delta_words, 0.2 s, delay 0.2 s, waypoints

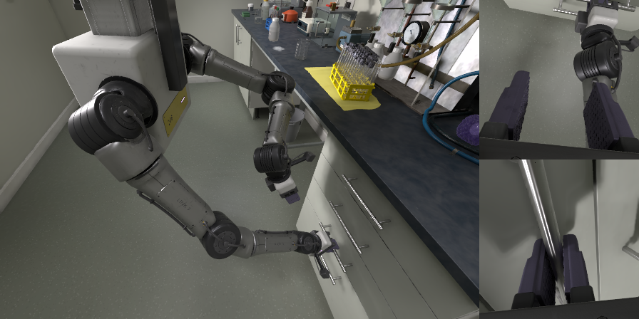R 368 813 402, 85 50 17, -49 87 -9, 12. L 168 548 451, 46 88 9, 18 0 -98, 52. Base. Camera 1320, 1 67 74, 100 -1 0

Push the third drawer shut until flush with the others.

R right 1 up 1 tipnear 1 ccw 1 open 24 L right 0 tipaway 0 B500500500
